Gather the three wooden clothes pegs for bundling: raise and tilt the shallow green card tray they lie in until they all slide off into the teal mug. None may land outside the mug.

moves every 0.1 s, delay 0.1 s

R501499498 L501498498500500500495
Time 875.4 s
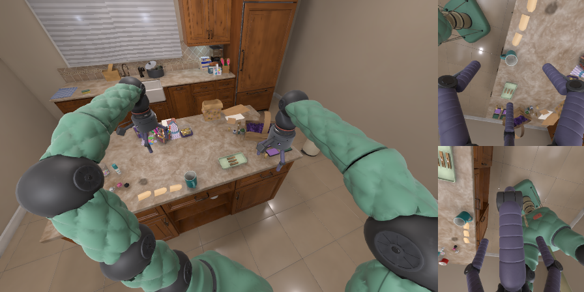C544 R554612349501600500591499459102e566557263 L427610371500600500409500541102e435553283

L508504501501505500500
L520513507503512501489
L530521511504519502500
L534524514505522503484
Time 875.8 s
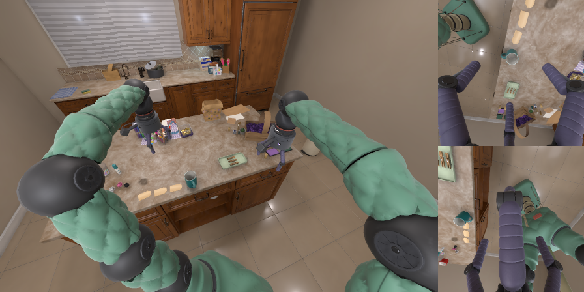C544 R554612349501600499591499459102e566557263 L431613373500600502413499549101e436553284

L535525514505523503500
R500498498 L535525514505523503495
L535526514505522503500
L534526514505522504495
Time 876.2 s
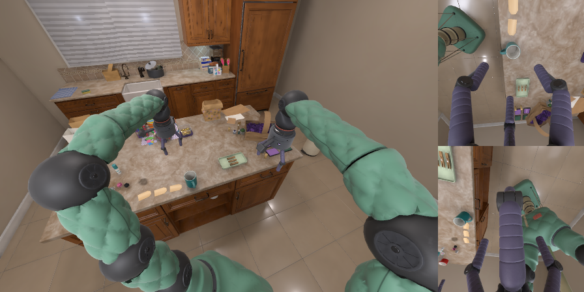C544 R554612349501600499591499459102e566557263 L443622378497600507430492571080e437553286

L534527514505522504500
L534526514505523504495
L534527514504523505500
L534526514504522505495
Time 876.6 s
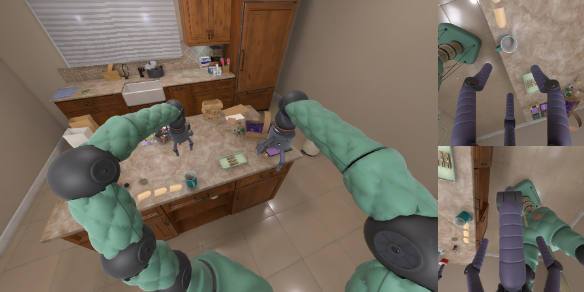C544 R554612349501600499591499459102e566557263 L455632384495599514452485586070e439555290

L534527514504522505500
L533527514504522506495
L533528514504522506500
L532528514504522506495
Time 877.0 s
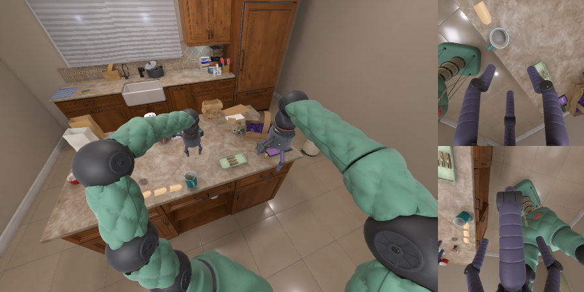C544 R554612349501600499591499459102e566557262 L468644390492598520481479596060e443557299

L532529514504522506500
L531529514504522507495
L531529514504522508500
L531530515503522508494
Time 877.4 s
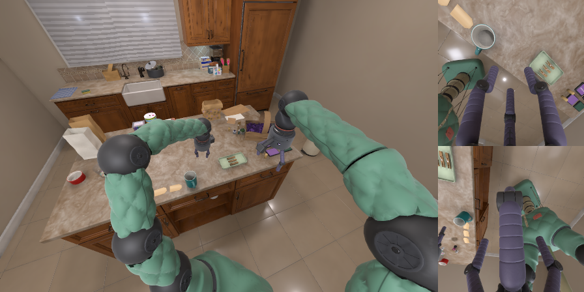C544 R553612349501600499591499459102e566557262 L478655395490596526509474596049e449561307

L530530515503522508500
L529531514503521508495
L528532514503521509500
L528532514503521509495
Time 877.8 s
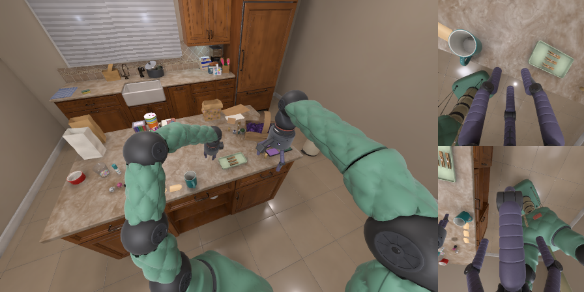C544 R553612349501600499591499459102e566557262 L487665400488594531533474591038e454564314

L527533514503521510500
L526534514503521510495
L524535515503521510500
L522536514502521510495
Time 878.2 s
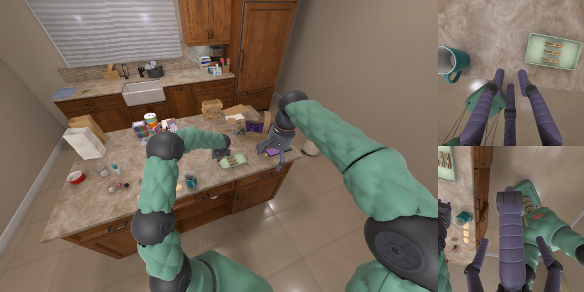C544 R553612349501600499591499459102e566557262 L496677406485592537558477578028e462571323

L520536515502521511500
L518537514502520511500
L515539514502520512500
L512540513502520512500
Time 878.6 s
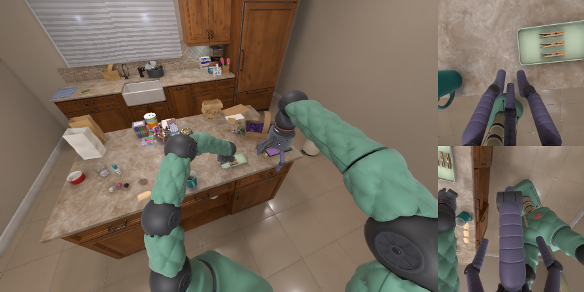C544 R553612349501600499591499459102e566557262 L504692412483589543580487558022e471583333

L508538512502520512500
L504535510502520512500
L501525507502515510500
L499512503501509506500
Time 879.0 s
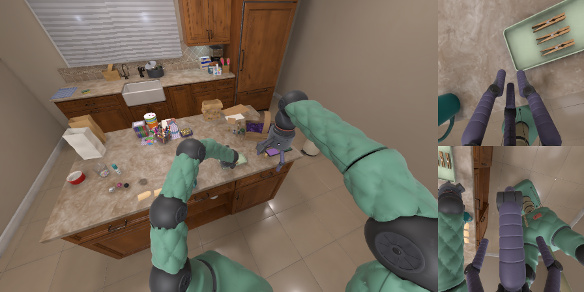C544 R553612349501600499591499459102e566557262 L506705416481585549593499538022e475593338

L499502501
hold
hold
hold
hold
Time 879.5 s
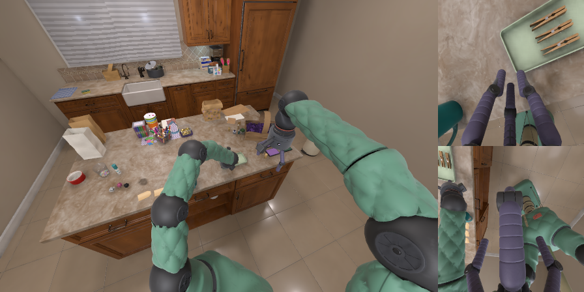C544 R553612349501600499591499459102e566557262 L506706417481585550594500535022e476594339

L500498498
L500497497
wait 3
L500500500
L498510507
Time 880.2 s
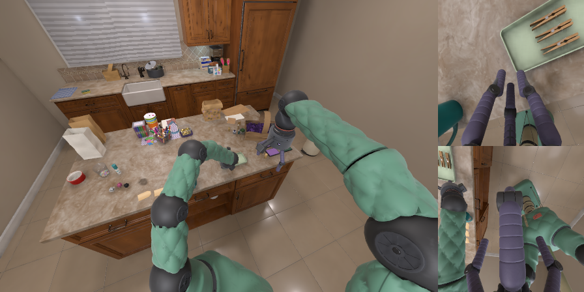C544 R553612349501600499591499459102e566557262 L506706416481585550594500535022e476593339

L496520514
L495525516
L495521514
L496516511
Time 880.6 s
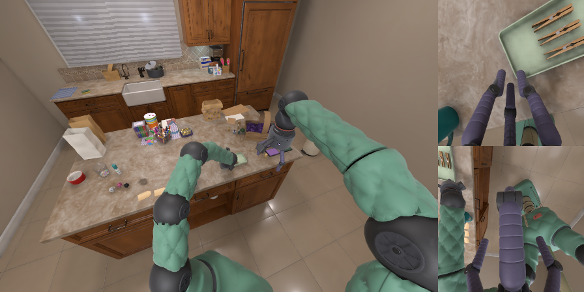C544 R553612349501600499591499459102e566557262 L505712420481585549594500535022e476599342

L497512508
L498508504
hold
hold
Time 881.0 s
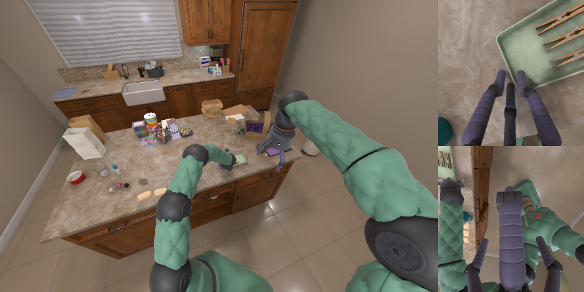C544 R553612349501600499591499459102e566557262 L503718424481585549594500535022e476604344

L500498499501500500478
hold
hold
hold
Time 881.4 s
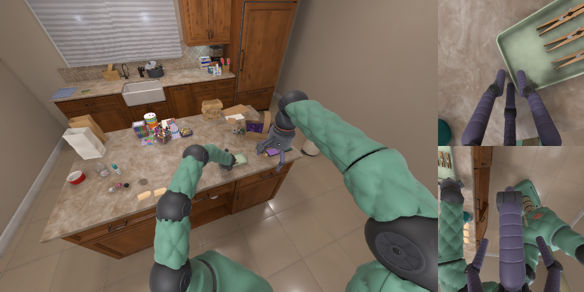C544 R553612349501600499591499459102e566557262 L503718424481585550594500535022e476604344

hold
hold
hold
hold
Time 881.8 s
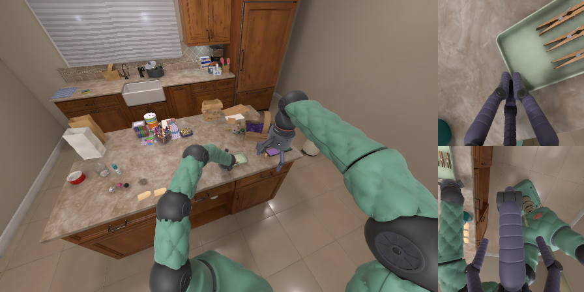C544 R553612349501600499591499459102e566557262 L503718424481584550594500535007e476604344

hold
hold
L500492497
L500483495500499499500
L498468487500494499500
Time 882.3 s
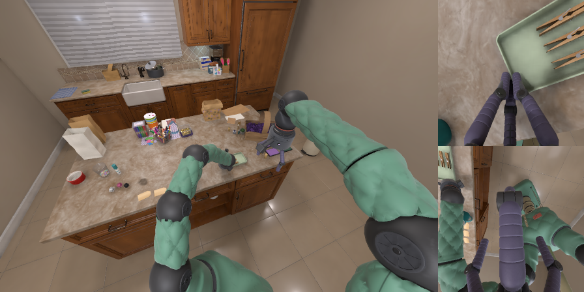C544 R553612349501600499591499459102e566557262 L503718424481584550594500535007e476604344

L495456477500488499500
L491448466499483500500
L488447460499481500500
L486450456499479500500
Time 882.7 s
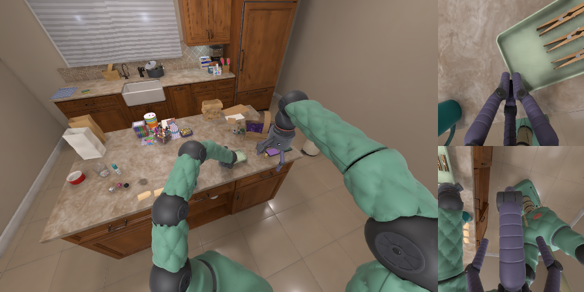C544 R553612349501600499591499459102e566557262 L501703416475585547588499548007e474590336

L485457454499478501500
L485470454499477501500
L485482454499476501500
L486492456500476500500
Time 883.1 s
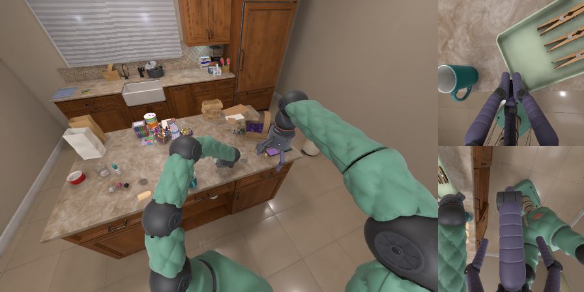C544 R553612349501600499591499459102e566557262 L496689401464585539573499569007e472580329

L487496457500476500500
L488498458500476500500
L488498459499476500500
L489499461499477500500
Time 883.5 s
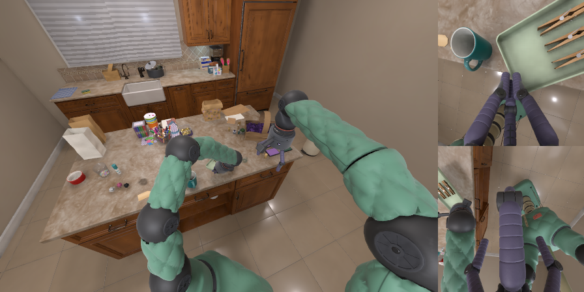C544 R553612349501600499591499459102e566557262 L492688388456585529553499585007e472577326

L489499463499477500500
L489498464499477499500
L489497466499477497500
L488497468499477495500
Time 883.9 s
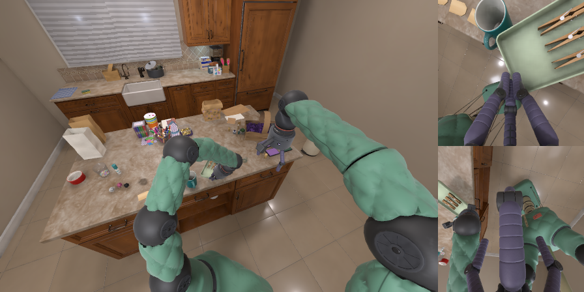C544 R553612349501600499591499459102e566557262 L488688374450586513525500597007e470575323

L488497470498477493500
L489496473498478491500
L490495477499479489500
L493494483500483487500
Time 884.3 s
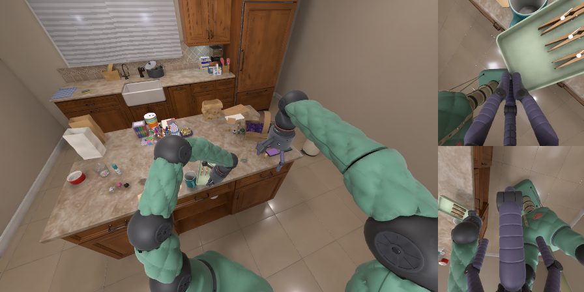C544 R553612349501600499591499459102e566557262 L484688364457590498498501600007e464572320

L494493488501486485500
L495489493501492482500
L494486496502496479500
L493483498503499477500
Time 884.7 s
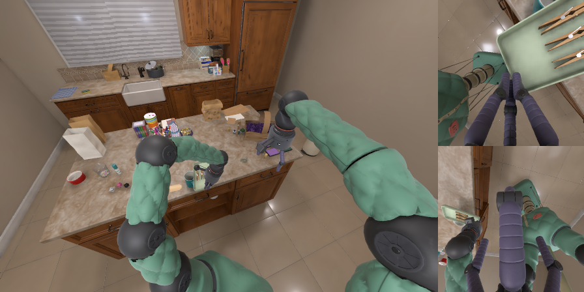C544 R553612349501600499591499459102e566557262 L482686361472596493483502599007e457568315

L492483498503500477500
L491484498503500477500
L491485498502500477500
L490486498503500477500
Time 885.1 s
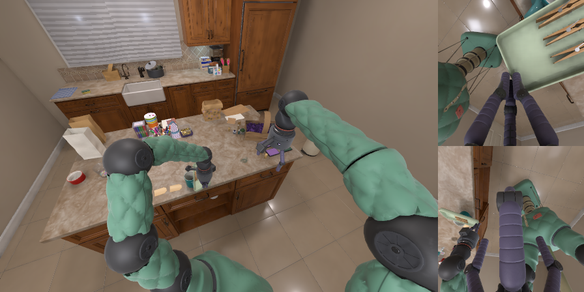C544 R553612349501600499591499459102e566557263 L479681361500600496483504599007e446563305

L488487498503500477500
L487489497503500477500
L486490497503500477500
L486491497503500477500
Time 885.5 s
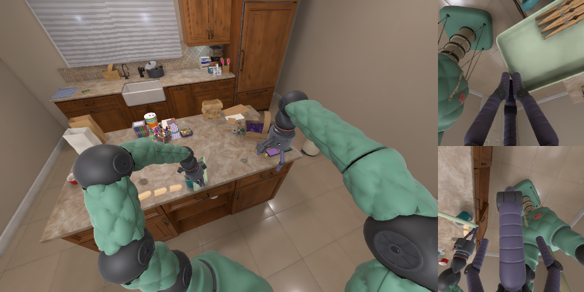C544 R553612349501600499591499459102e566557263 L475677360528596499484506599007e439561298

L485492498503500477500
L485494498503500477500
L484495498503500477500
L484497497503500476500
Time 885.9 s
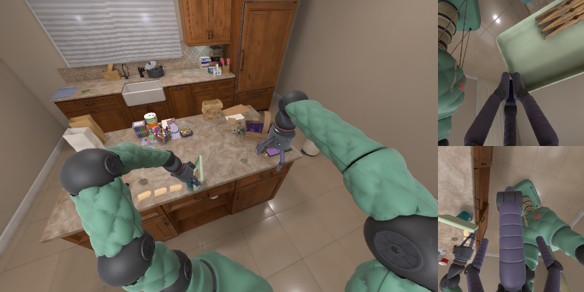C544 R554612349501600499591499459102e566557263 L469675360556583502486507599007e432563297

L485497497503500478500
L489498498503500484500
hold
hold
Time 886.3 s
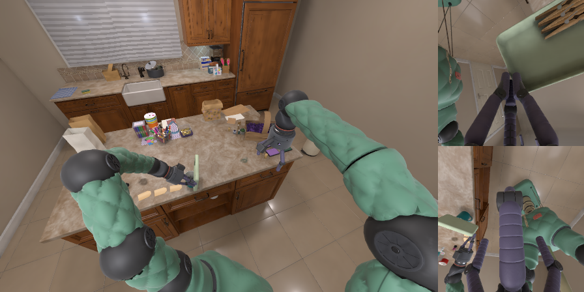C544 R554612349501600499591499459102e566557263 L465674359573568504488507599007e428566300

hold
hold
hold
hold
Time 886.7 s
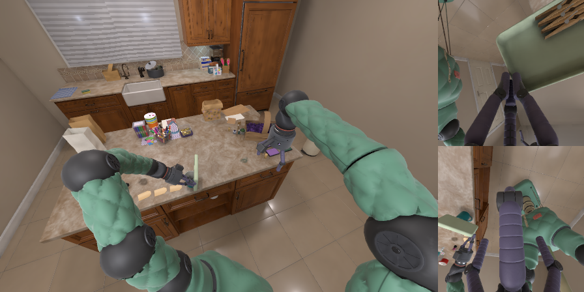C544 R554612349501600499591499459102e566557263 L464675359575566505488507599007e428567300

L494500498501500492500
L488501497502500484500
L482503497502499478500
L481504498503499477500
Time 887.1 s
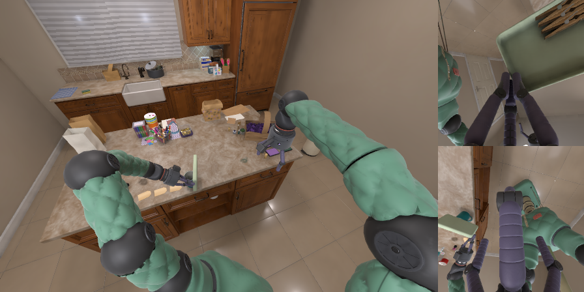C544 R554612349501600499591499459102e566557263 L461675359584555506489507599007e423572304

L482504497503499477500
L483504497503500477500
L483503496503500476500
L484504497503500476500
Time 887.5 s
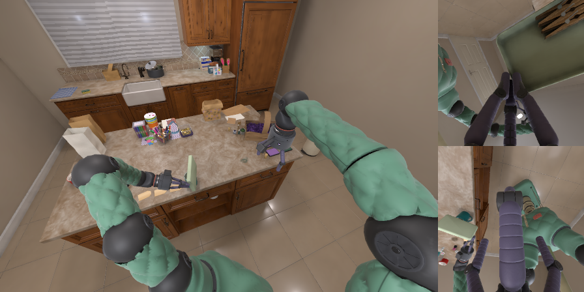C544 R554612349501600499591499459102e567557262 L455677358594533507490507599006e416581309

L484506496503500476500
L485508497503500476500
L485509497503500476500
L487509497503500478500
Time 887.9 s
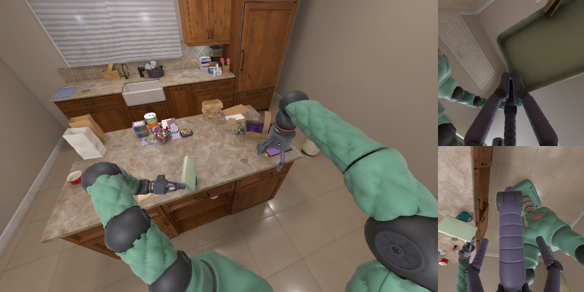C544 R554612349501600499591499459102e567557262 L449680358600504507492506600006e408597316

L491506497502500484500
hold
hold
hold
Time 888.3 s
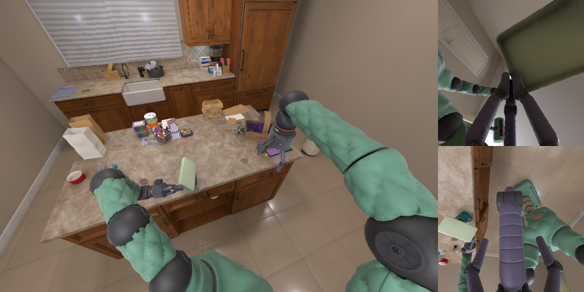C544 R554612349501600499591499459102e567557262 L446682357599486507493505600006e403610320

hold
hold
hold
L504493501499502506500
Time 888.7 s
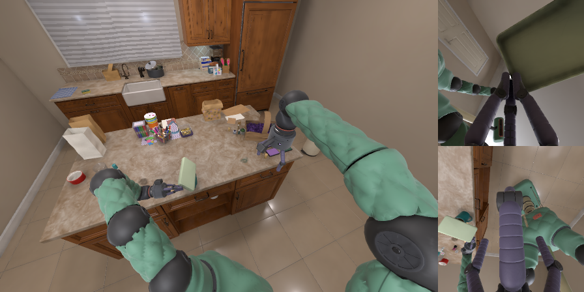C544 R554612349501600499591499459102e567557262 L446682357599486507493505600006e403611320

L508487503499504512500
L512480505499508518500
L513476505500511520500
L514475506500512520500
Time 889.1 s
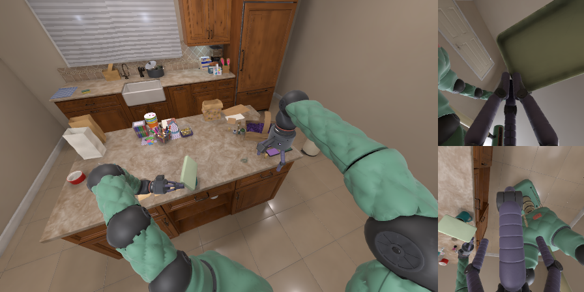C544 R554612349501600499591499459102e567557262 L449678359600500502498506600007e406603319

L515476508501513520500
L517480511502513520500
L519485515502513520500
L522490520503512520500
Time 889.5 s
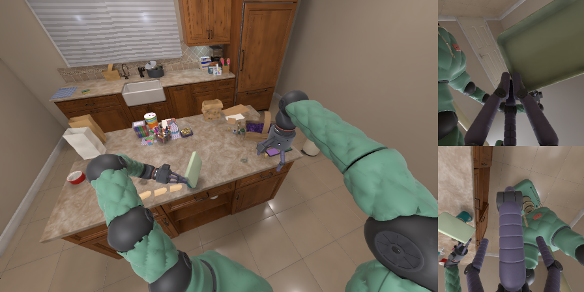C544 R554612349501600499591499459102e567557262 L455670363595528484514507599006e417587318

L524493523504512520500
L526495525505513520500
L527496525506513519500
L528497525506513519500
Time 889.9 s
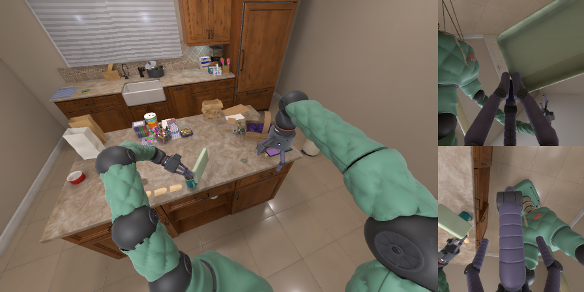C544 R554612349501600499591499459102e566557262 L463669371584548473526507596006e423583320

L528498524507512519500
L528499524508512519500
L527500523509513518500
L526501522510513518500
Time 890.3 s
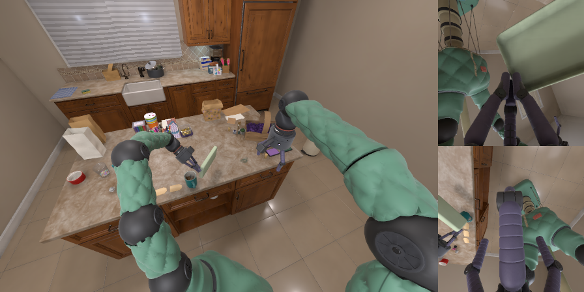C544 R554612349501600499591499459102e566557262 L472669380566567466539508592006e433581325

L526502521510513517500
L525503521511512517500
L525504521511512517500
L523504521512513516500
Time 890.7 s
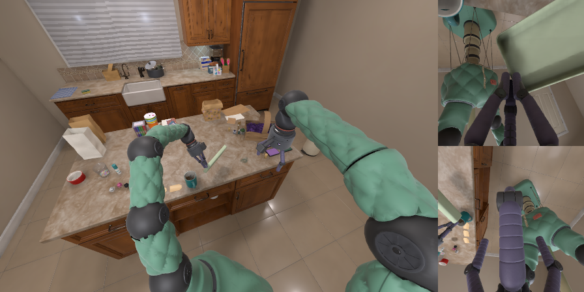C544 R554612349501600499591499459102e566557262 L482671389542585467553507584006e445581330

L523505520513513516500
L521506520514513515500
L521507520514513515500
L520508520515513514500
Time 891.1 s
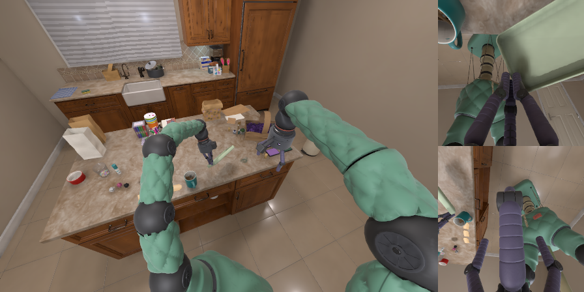C544 R553612349501600499591499459102e566557262 L488673395522594474564506577006e452582332

L519509521515513514500
L518509521516513513500
L517510522516513513500
L516511522517513512500
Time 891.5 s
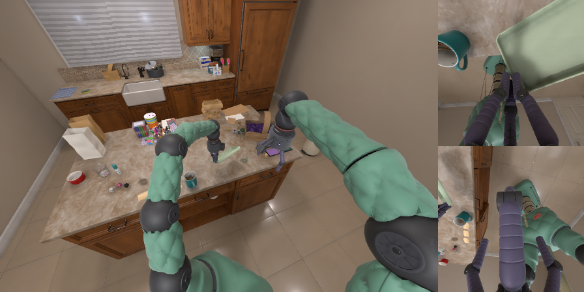C544 R553612349501600499591499459102e566557262 L494677403503599489574505567006e461583334

L515512522517513511500
L514512523518513510500
L514516524518513510500
L513526525519513509500
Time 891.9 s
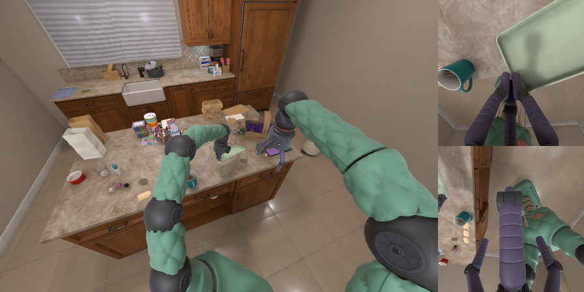C544 R553612349501600499591499459102e566557262 L499682412490599510583503555006e467585335

L511538525519513509500
L507551523519512508500e514527516
L504559519518512507500e512534516
L502563512517509505500
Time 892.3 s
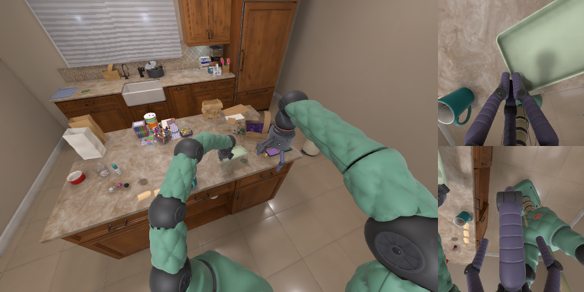C544 R553612349501600499591499459102e566557262 L503696421482593533590502543006e473591338

L501560506514507504500
L500548501510504502500
L500532499506502501520
L499517499
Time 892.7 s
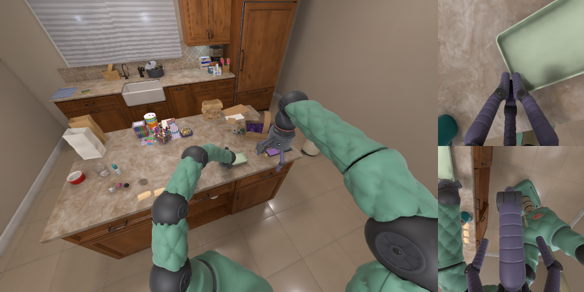C544 R553612349501600499591499459102e566557262 L503716424481586548594501535006e476604342

hold
hold
hold
hold
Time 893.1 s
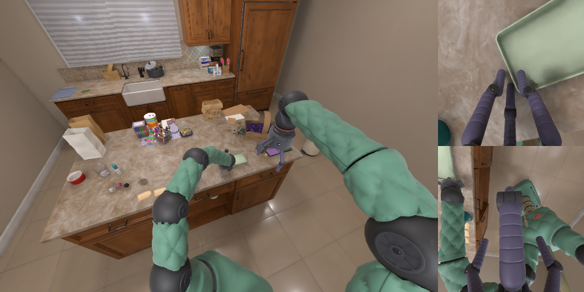C544 R553612349501600499591499459102e566557262 L503719424481585550594500535027e477607342

hold
hold
L502478491
L503457483500500500529
L500440478
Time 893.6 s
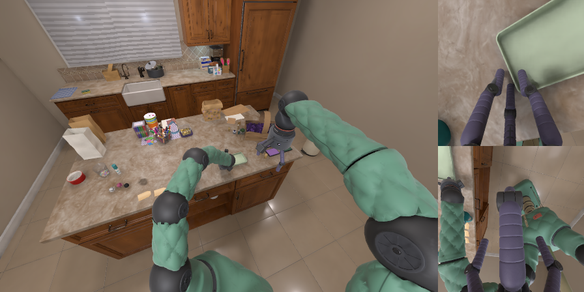C544 R553612349501600499591499459102e566557262 L503718424481585549594500535027e476606342

L493439476500500500540
L476447479
L460459483
L446474487
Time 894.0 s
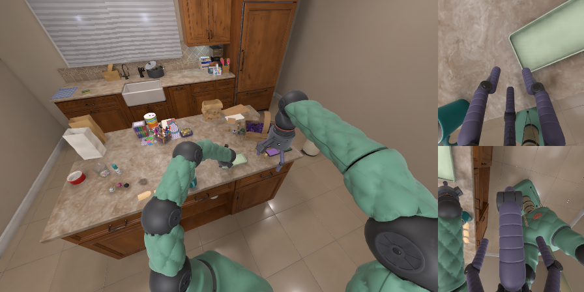C544 R553612349501600499591499459102e566557262 L501698417482584550594500535050e471589334

L442485490
L457493493
L478496496500499501500
hold
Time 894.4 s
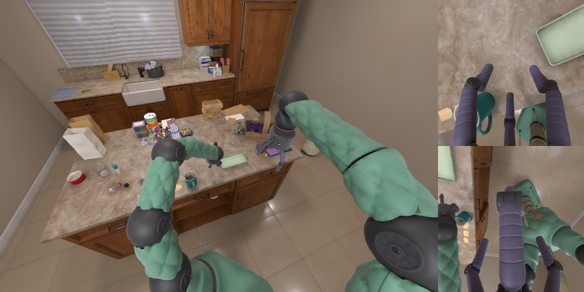C544 R553612349501600499591499459102e566557262 L483692413482585550594499535067e459582327

hold
hold
hold
hold
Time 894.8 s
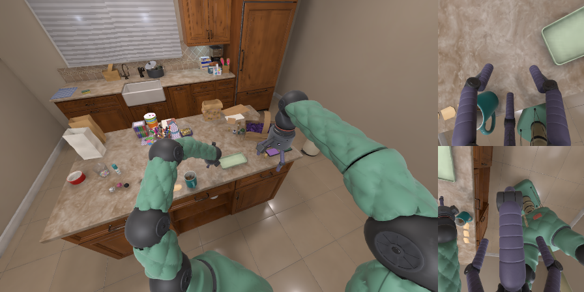C544 R553612349501600499591499459102e566557262 L482692413481585550593500536067e458581327

hold
hold
hold
hold
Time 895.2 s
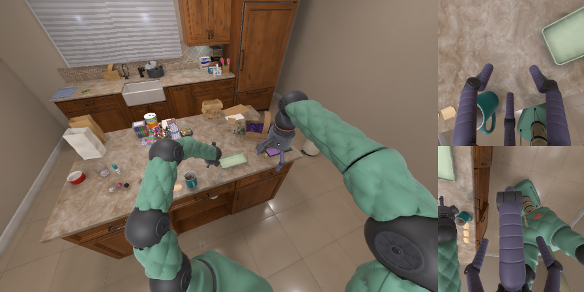C544 R553612349501600499591499459102e566557262 L482692413481585550593500536067e459582327

hold
hold
hold
hold
